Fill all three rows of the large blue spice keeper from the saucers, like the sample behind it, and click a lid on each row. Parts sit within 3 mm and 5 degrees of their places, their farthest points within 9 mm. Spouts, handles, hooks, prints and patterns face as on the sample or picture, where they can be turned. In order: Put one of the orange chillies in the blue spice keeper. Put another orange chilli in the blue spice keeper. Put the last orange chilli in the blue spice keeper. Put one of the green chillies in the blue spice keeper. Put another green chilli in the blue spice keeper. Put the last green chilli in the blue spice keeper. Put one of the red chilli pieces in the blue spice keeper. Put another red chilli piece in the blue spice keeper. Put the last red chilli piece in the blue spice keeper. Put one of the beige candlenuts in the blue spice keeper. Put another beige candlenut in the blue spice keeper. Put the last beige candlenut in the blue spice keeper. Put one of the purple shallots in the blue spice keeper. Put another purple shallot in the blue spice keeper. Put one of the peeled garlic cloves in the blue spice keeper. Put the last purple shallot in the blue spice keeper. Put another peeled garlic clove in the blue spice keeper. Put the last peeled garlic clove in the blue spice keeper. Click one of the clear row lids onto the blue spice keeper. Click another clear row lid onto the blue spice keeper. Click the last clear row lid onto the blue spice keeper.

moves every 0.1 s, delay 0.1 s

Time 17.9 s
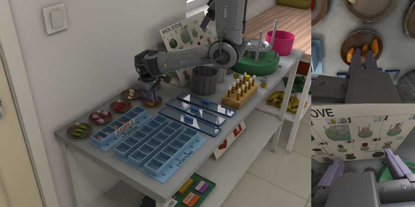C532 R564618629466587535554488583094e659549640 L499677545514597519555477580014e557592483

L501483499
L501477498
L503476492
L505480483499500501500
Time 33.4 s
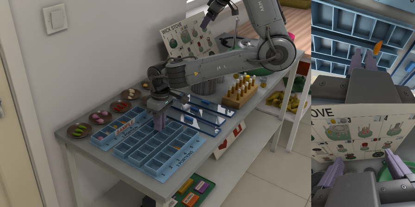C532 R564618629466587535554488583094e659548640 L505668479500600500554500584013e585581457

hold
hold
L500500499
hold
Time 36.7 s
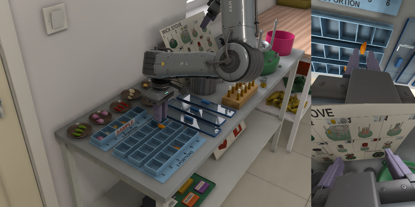C532 R564618629466587535554488583094e659549640 L506662490501600501563499578021e551577429

L501506498509501492500
L500509498512501491500
L500511499510501492500
L501511500507501495500
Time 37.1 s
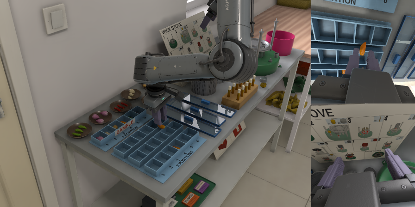C532 R564618629466587535554488584094e659548640 L506666489513598515562480576021e548577428

L501511502
L502511502501500499500
L502507502
L501504501
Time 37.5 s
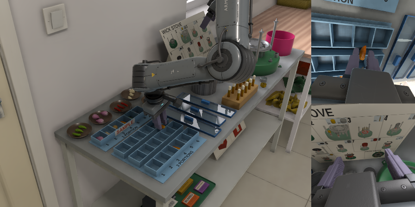C532 R564618629466587535554488583094e659548640 L507670490515597518562476575021e548578429

hold
hold
L500500500500500500492
hold
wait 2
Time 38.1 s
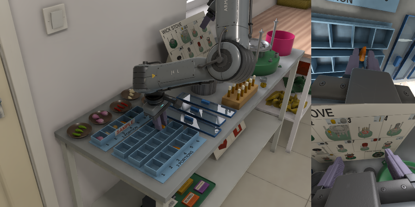C532 R564618629466587535554488583094e659548640 L507671490515597518562476575019e548578429

hold
hold
L500495499
L500490498
L500487491496498503500
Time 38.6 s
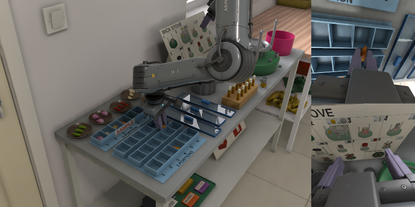C532 R564618629466587535554488583094e659548640 L507670490515597518562476575013e548577429

L500488483493495506500
L501497475491494507500
L501506471489493508500
L500507478491494507500
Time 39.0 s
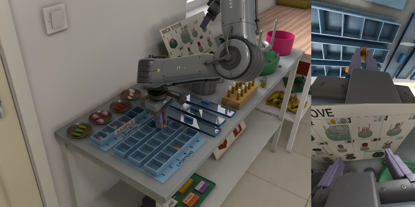C532 R564618629466587535554488583094e659548640 L507666483507599510559488580013e552574424

L501505486494496504500
L500503493
L500501498499500501500
hold
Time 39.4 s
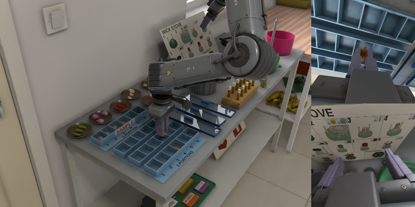C532 R564618629466587535554488583094e659548640 L507669476500600500554500584013e556571421

hold
L499502500
L499504500
L500509500
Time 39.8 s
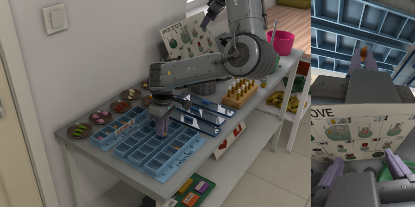C532 R564618629466587535554488583094e659548640 L507669476500600500554500584013e556571421

L500513500
L500515500
L500514500
L500510500
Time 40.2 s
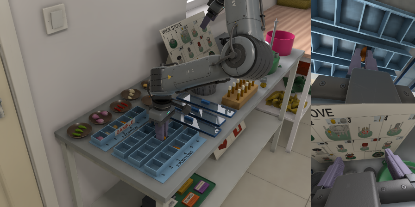C532 R564618629466587535554488583094e659548640 L507674476500600500554500584013e554572421

L500506500500500500503
hold
hold
hold
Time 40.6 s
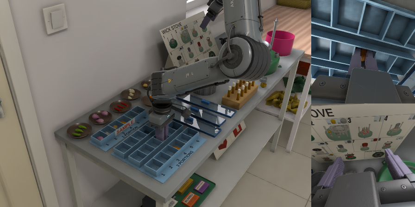C532 R564618629466587535554488583094e659548640 L507677476500600500554500584013e553572422

hold
hold
L500496500
L500490500
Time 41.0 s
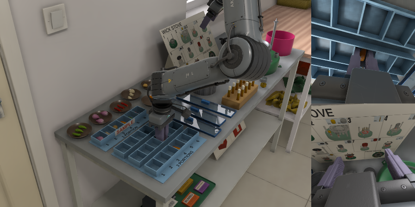C532 R564618629466587535554488583094e659548640 L507677476500600500554500584016e553572422

L500482500
L500476501
L500476503
L499481508500499500500
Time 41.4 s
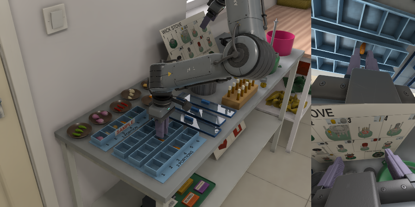C532 R564618629466587535554488583094e659548640 L507667477500600500554500584016e556571421

L497490520500497500500
L495497533500496500500
L494500549500494499500
L492500560500492499500
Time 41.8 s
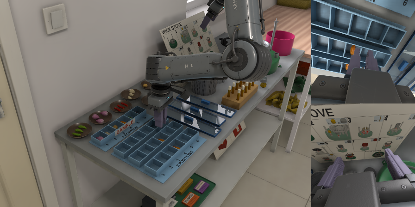C532 R564618629466587535554488583094e659548640 L505665490500600500549500587016e556579432

L491500569500491500500
L491500572500491500500
L490500572500491500500
L490500572500491500500
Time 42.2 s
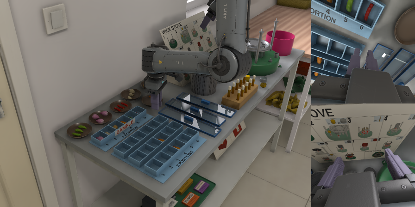C532 R564618629466587535554488583094e659548640 L502665517501600500538500593016e552588450

L491500568500491500500
L492499562500492501500
L494499548500494501500
L495500534500495500500
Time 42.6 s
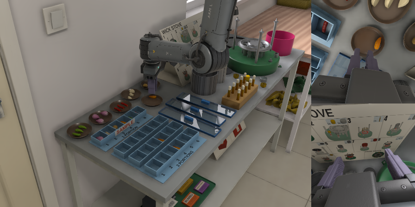C532 R564618629466587535554487583094e659548640 L498664546500600500526500597016e542592471

L497501520
L499500510501499500500
hold
L500500500
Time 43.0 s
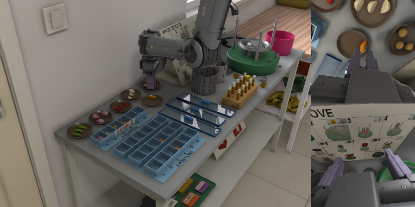C532 R564618629466587535554488583094e659548640 L497665554500600500522500597016e537592479

hold
hold
L501501501504501499503
L502503503509502498500e503501492
L504507506516503496500
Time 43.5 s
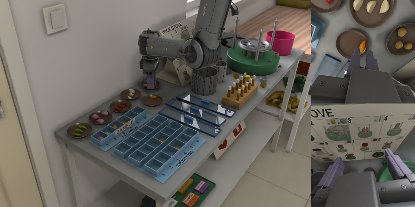C532 R564618629466587535554488583094e659548640 L497665554501600502523498597016e538592478

L505510508521504494500
L505513508518503495500
L504514508513502497500
L502513508507501498500
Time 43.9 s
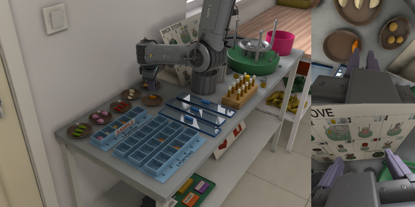C532 R564618629466587535554488583094e659549640 L499670557509595529527469591019e540592473

L502512505
L501508504
L500505501
L500502499
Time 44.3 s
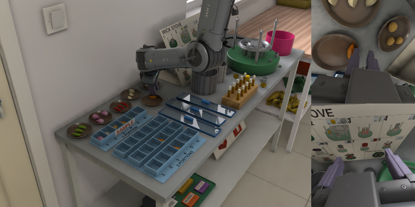C532 R564618629466587535554488583094e659549640 L500674560510594533527466590019e539592474

L499500497
L499500494
L498500492
L498500493
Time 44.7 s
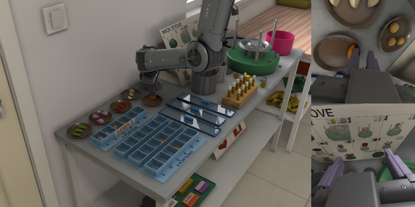C532 R564618629466587535554488583094e659549640 L499675558510594533527466590019e539592473

L499500496
L499498498
L499496499499500501500
L499496498496500502500
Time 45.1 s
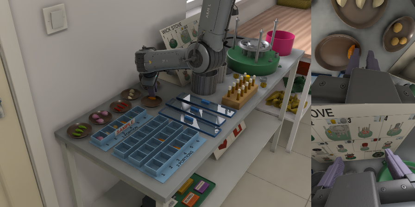C532 R564618629466587535554488583094e659549640 L499674556510594533527466590019e539592472

L499497495492500502500
L497499492486500504500
L496502490482500505500
L497504490483500505500
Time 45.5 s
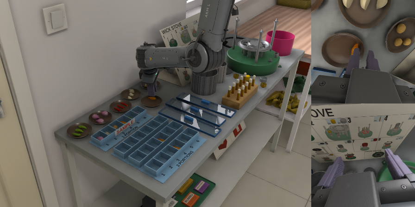C532 R564618629466587535554488583094e659549640 L498673553505598517528482594019e537592474

L498505491486500504500
L499504494492500503500
L499503498497500501500
hold
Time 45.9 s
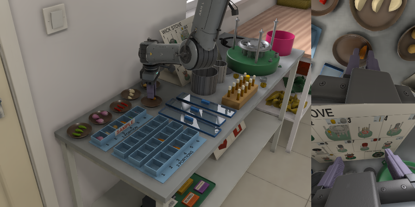C532 R564618629466587535554488583094e659549640 L497675550500600501529499596019e533591475

hold
hold
hold
L500498500
L500495500
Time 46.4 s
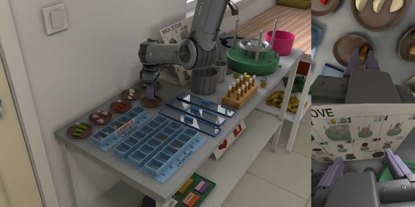C532 R564618629466587535554488583094e659549640 L497675550500600500529500596019e533591476

L500489500
L500484500
L498481500
L497482501
